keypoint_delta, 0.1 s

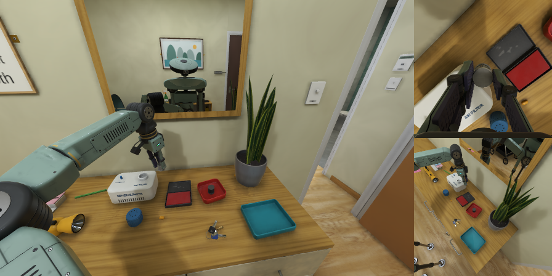R -210 368 511, 9 98 15, 83 0 -55, 28. Base. Camera 503, 0 43 90, 100 0 0

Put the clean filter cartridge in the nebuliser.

R456492486504500492491499505 B500500500
